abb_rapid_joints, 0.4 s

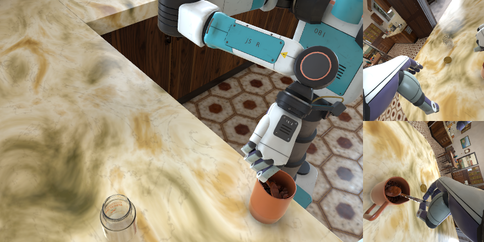R joints 94 12 -88 116 54 -96 63, 438 82 150, 13 -31 -94, 85 52 -6, 0, tips 18 36 104, 19 58 104, 7 32 70, -8 29 64, -17 31 57. L joints 84 66 -53 100 90 -83 3, 527 312 284, 0 0 -100, -87 50 0, 93, tips 15 10 122, 21 -103 119, 4 -105 123, -13 -106 119, -28 -102 98. Torso joints 426. Camera 810 234 658, -48 -48 -73, -75 65 6
T_ROB_R: MoveAbsJ [94.4,12.3,-88.1,115.9,54.4,-96.0,62.9], vmax, fine, tool0;
T_ROB_R: g_MoveTo 0.0;
T_ROB_R: Set_thumb [17.7,36.1,104.5];
T_ROB_R: Set_index [18.9,58.3,103.9];
T_ROB_R: Set_middle [6.8,32.4,70.5];
T_ROB_R: Set_ring [-8.1,29.3,64.3];
T_ROB_R: Set_little [-17.3,31.2,56.9];
T_ROB_L: MoveAbsJ [84.4,66.2,-52.6,99.8,89.9,-83.0,2.8], vmax, fine, tool0;
T_ROB_L: g_MoveTo 93.1;
T_ROB_L: Set_thumb [15.0,9.7,122.0];
T_ROB_L: Set_index [21.2,-103.4,119.0];
T_ROB_L: Set_middle [4.0,-104.9,122.9];
T_ROB_L: Set_ring [-12.5,-105.6,119.4];
T_ROB_L: Set_little [-28.3,-101.5,98.4];
Set_torso [426.0];

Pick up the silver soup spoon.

T_ROB_R: MoveAbsJ [92.7,12.3,-88.7,116.1,53.0,-94.8,64.0], vmax, fine, tool0;
T_ROB_R: Set_thumb [17.7,36.6,104.0];
T_ROB_R: Set_index [18.9,58.3,103.4];
T_ROB_R: Set_middle [6.8,32.4,70.3];
T_ROB_R: Set_ring [-8.7,29.4,63.5];
T_ROB_R: Set_little [-16.8,31.2,56.4];
